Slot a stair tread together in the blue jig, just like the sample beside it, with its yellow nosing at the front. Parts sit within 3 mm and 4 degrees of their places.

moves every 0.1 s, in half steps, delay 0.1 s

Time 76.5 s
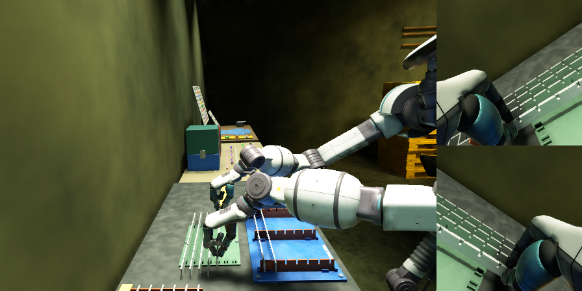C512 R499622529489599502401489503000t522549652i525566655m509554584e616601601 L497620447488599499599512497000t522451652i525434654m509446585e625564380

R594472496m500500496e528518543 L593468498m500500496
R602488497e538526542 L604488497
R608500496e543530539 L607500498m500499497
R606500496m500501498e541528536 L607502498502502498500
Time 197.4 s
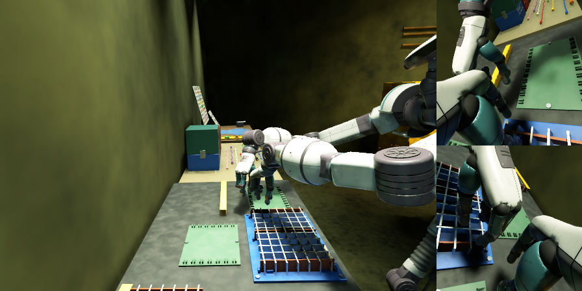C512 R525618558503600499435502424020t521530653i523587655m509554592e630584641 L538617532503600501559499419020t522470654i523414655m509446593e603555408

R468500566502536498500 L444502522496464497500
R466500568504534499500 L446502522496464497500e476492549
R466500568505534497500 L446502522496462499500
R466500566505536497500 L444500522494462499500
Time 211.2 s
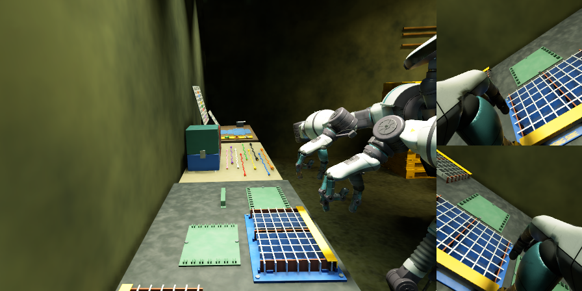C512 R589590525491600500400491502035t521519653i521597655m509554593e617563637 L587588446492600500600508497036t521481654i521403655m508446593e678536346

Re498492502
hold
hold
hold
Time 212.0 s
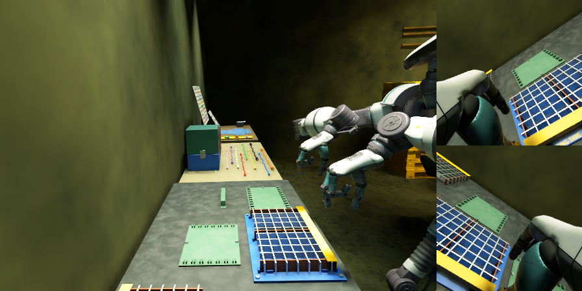C512 R589589525492600501400492502035t521519653i521596655m509554593e616562637 L587587446491600500600509497036t521481654i521403655m508446593e679536345

hold
hold
hold
hold
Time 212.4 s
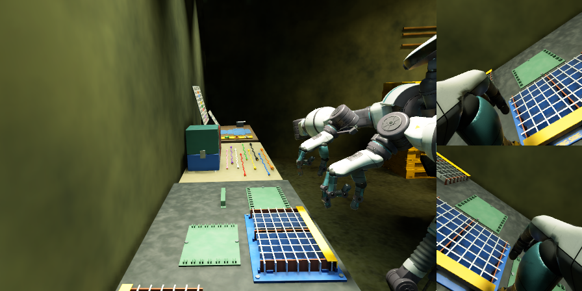C512 R589589525492600501400492502035t521519653i521596655m509554593e616562637 L587587446491600500600509497036t521481654i521403655m508446593e679536345

hold
hold
hold
hold
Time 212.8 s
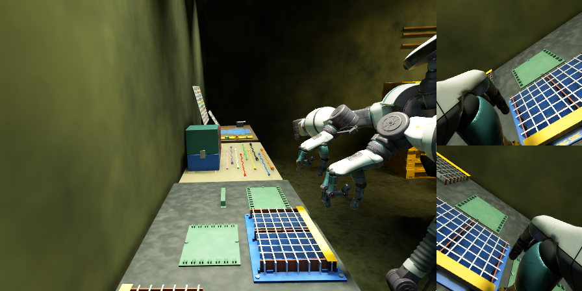C512 R589589525492600501400492502035t521519653i521596655m509554593e616562637 L587587446491600500600509497036t521481654i521403655m508446593e679536345

done
